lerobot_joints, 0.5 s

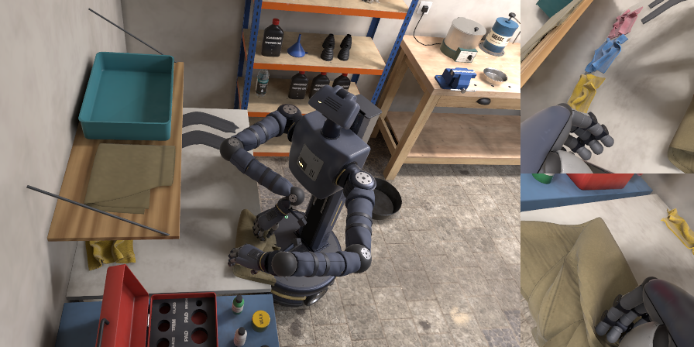R joints 92 -5 -97 107 58 -103 122, 402 113 829, 0 0 -100, 98 -18 0, 12, tips 15 33 125, 21 60 125, 4 60 125, -12 61 122, -28 63 110. L joints 90 46 -65 66 116 -85 -51, 613 250 1003, 4 -14 -99, -26 95 -14, 50, tips 15 -15 124, 21 -79 125, 4 -79 125, -12 -80 122, -28 -81 109. Torso joints 556. Base. Camera 1113 750 2204, -47 -49 -73, -80 58 13
{"right_j1.pos": 91.7, "right_j2.pos": -5.3, "right_j3.pos": -96.9, "right_j4.pos": 107.4, "right_j5.pos": 58.4, "right_j6.pos": -102.7, "right_j7.pos": 121.5, "right_grip.pos": 12, "right_thumb_x.pos": 15.3, "right_thumb_y.pos": 33.1, "right_thumb_z.pos": 124.6, "right_index_x.pos": 21.0, "right_index_y.pos": 59.7, "right_index_z.pos": 125.2, "right_middle_x.pos": 4.0, "right_middle_y.pos": 60.3, "right_middle_z.pos": 125.3, "right_ring_x.pos": -12.2, "right_ring_y.pos": 60.6, "right_ring_z.pos": 122.0, "right_little_x.pos": -27.8, "right_little_y.pos": 63.3, "right_little_z.pos": 109.6, "left_j1.pos": 89.9, "left_j2.pos": 45.8, "left_j3.pos": -64.7, "left_j4.pos": 65.9, "left_j5.pos": 115.6, "left_j6.pos": -85.1, "left_j7.pos": -50.8, "left_grip.pos": 52, "left_thumb_x.pos": 15.2, "left_thumb_y.pos": -14.6, "left_thumb_z.pos": 124.2, "left_index_x.pos": 21.1, "left_index_y.pos": -79.2, "left_index_z.pos": 125.4, "left_middle_x.pos": 3.9, "left_middle_y.pos": -79.4, "left_middle_z.pos": 125.4, "left_ring_x.pos": -12.5, "left_ring_y.pos": -79.7, "left_ring_z.pos": 121.7, "left_little_x.pos": -27.8, "left_little_y.pos": -81.4, "left_little_z.pos": 109.2, "t1.pos": 556.1, "forward.pos": 0.0, "left.pos": 0.0, "turn_left.pos": 0.0}

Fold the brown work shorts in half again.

{"right_j1.pos": 90.3, "right_j2.pos": -10.8, "right_j3.pos": -96.5, "right_j4.pos": 107.7, "right_j5.pos": 58.7, "right_j6.pos": -106.1, "right_j7.pos": 125.5, "right_grip.pos": 12, "right_thumb_x.pos": 14.3, "right_thumb_y.pos": 33.2, "right_thumb_z.pos": 123.6, "right_index_x.pos": 21.0, "right_index_y.pos": 59.2, "right_index_z.pos": 125.6, "right_middle_x.pos": 4.1, "right_middle_y.pos": 60.1, "right_middle_z.pos": 125.7, "right_ring_x.pos": -12.2, "right_ring_y.pos": 61.3, "right_ring_z.pos": 122.0, "right_little_x.pos": -27.8, "right_little_y.pos": 63.2, "right_little_z.pos": 109.6, "left_j1.pos": 89.9, "left_j2.pos": 45.8, "left_j3.pos": -64.8, "left_j4.pos": 65.9, "left_j5.pos": 115.6, "left_j6.pos": -85.1, "left_j7.pos": -50.7, "left_grip.pos": 52, "left_thumb_x.pos": 15.4, "left_thumb_y.pos": -14.8, "left_thumb_z.pos": 124.2, "left_index_x.pos": 21.0, "left_index_y.pos": -79.0, "left_index_z.pos": 125.4, "left_middle_x.pos": 3.9, "left_middle_y.pos": -79.0, "left_middle_z.pos": 125.4, "left_ring_x.pos": -12.4, "left_ring_y.pos": -79.4, "left_ring_z.pos": 121.7, "left_little_x.pos": -27.7, "left_little_y.pos": -81.6, "left_little_z.pos": 109.1, "t1.pos": 555.9, "forward.pos": 0.0, "left.pos": 0.0, "turn_left.pos": 0.0}
